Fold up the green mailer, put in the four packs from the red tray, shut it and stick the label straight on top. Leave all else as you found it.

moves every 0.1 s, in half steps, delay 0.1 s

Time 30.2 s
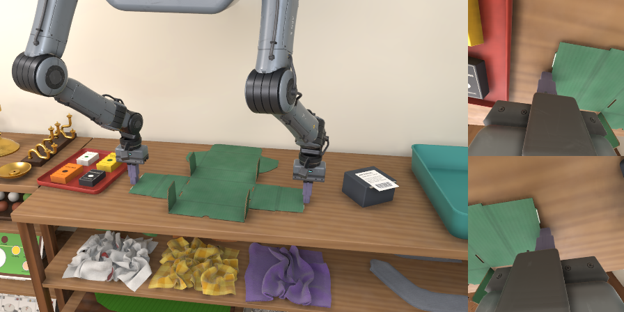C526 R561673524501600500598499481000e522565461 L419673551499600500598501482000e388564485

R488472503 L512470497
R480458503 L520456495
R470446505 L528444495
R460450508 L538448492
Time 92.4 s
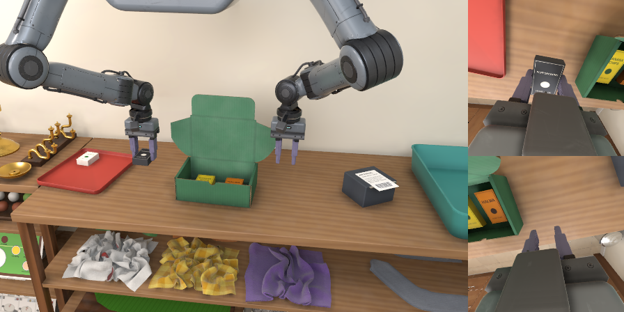C526 R541636518500600500599500484034e567545444 L437647544500600500598500481051e379561486

L611500485500498498500
L611500485
L611502485
L611502485
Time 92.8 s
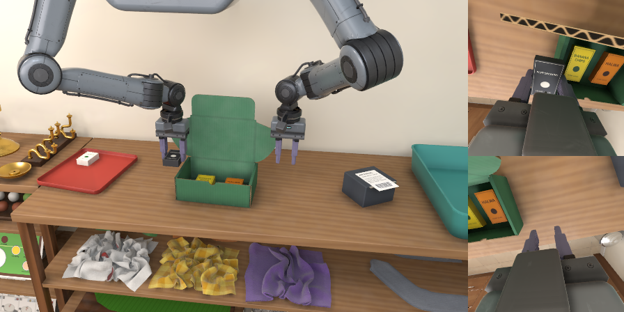C526 R541636517500600500599500484034e567545444 L461647542500600500599500483051e387570504

L611502485
L611502485
L611502485
L605500485
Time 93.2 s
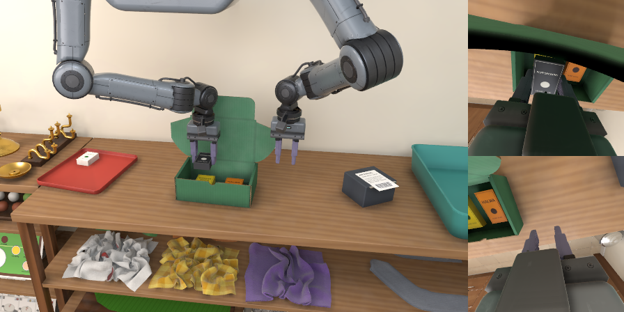C526 R541636518500600500599500484034e567545444 L483648539500600500599500483051e401573511

L584500488
L558500491
L528500495
L508500500500500500500
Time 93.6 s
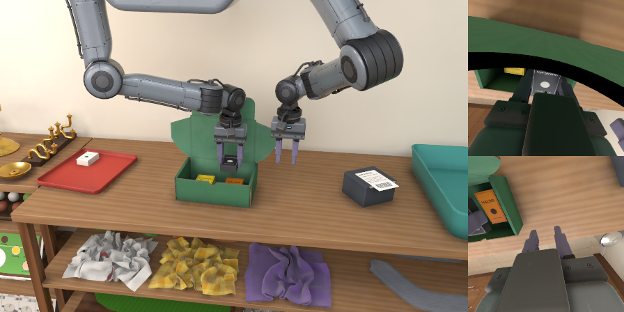C526 R541636518500600500599500484034e567545444 L501648536500600500599500483051e418574514

hold
hold
L500516500
L500538500
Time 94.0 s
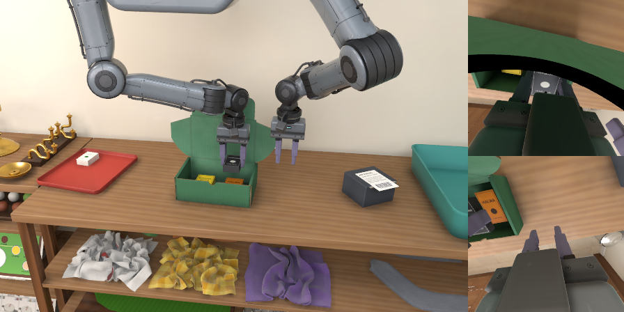C526 R541636518500600500599500484034e567545444 L503649536500600500599500483051e419574514

L500560500
L500570500
L500558498
L500536500500500500512
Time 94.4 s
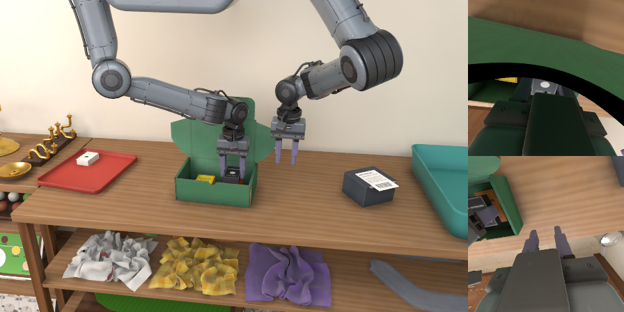C526 R541636518500600500599500484034e567545444 L502662536500600500599500483051e424573511

L500518502
hold
L500502500
hold
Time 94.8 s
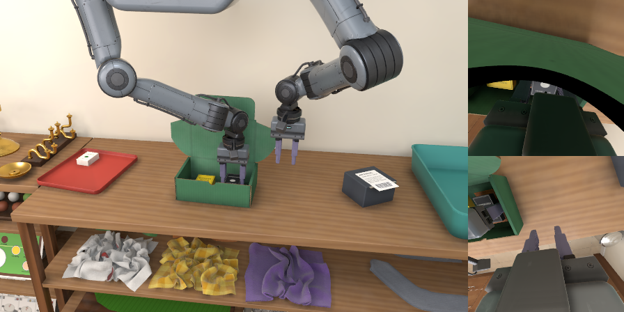C526 R541636518500600500599500484034e567545444 L503665536500600500599500483058e426573511

hold
hold
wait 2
L500478500
L498454500
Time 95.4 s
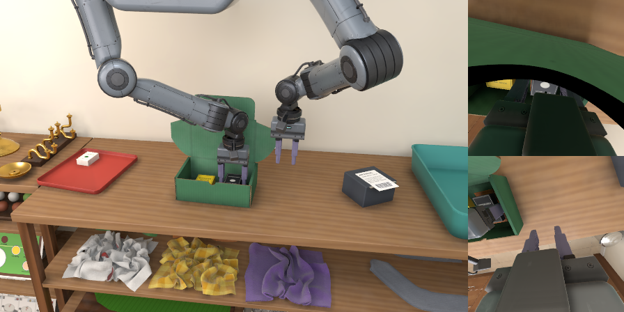C526 R541636518500600500599500484034e567545444 L503666536500600500599500483063e426573511

L496428502
L488412503
L452432508
L414468512500500500503
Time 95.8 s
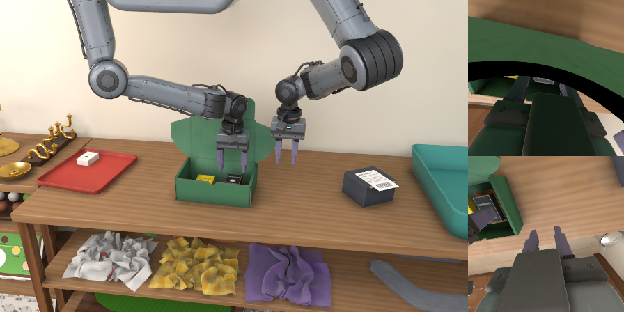C526 R541636518500600500599500484034e567545444 L501649537501600500599499483063e414574514

L395490515
L393498517
L393502517
L391502517
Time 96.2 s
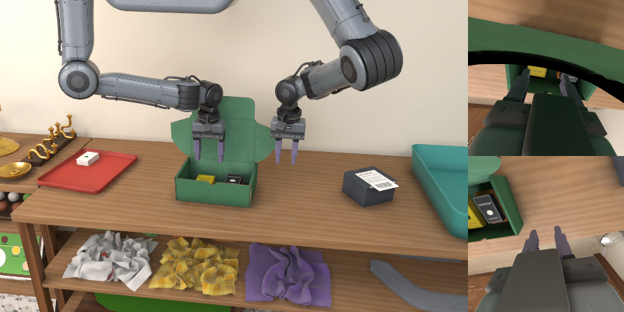C526 R541636518500600500599500484034e567545444 L478646540501600500599499483066e394572508

L391502517
L393502517
L395502515
L395504513500502502503
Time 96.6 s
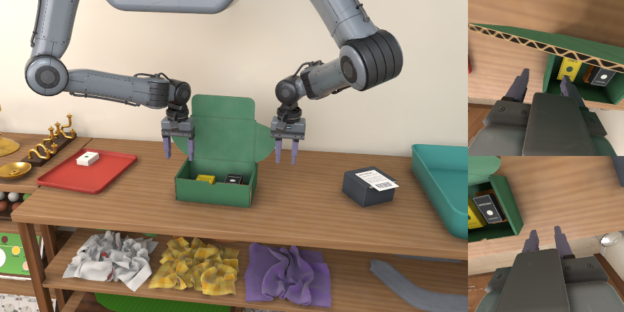C526 R541636518500600500599500484034e567545444 L454646544501600500599499483066e382565493

L392506511
L393506513500502500500
L395510521500502500500e537474430
L395514533502504502500e550490458
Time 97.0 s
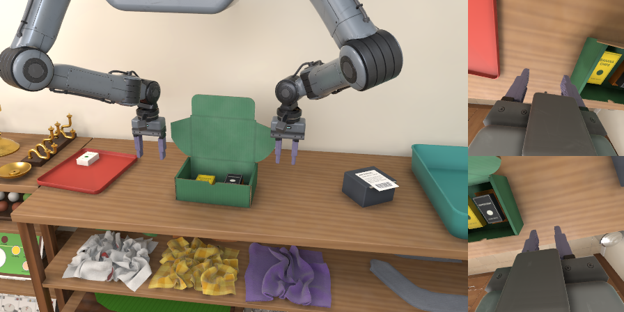C526 R541636517500600500599500484034e567545444 L431648547501600499598499481069e387558475

L398514547e565508485
L406516553500502500500e569522511
L411516560500502500500e556532537
L411516564500504502500e541538556
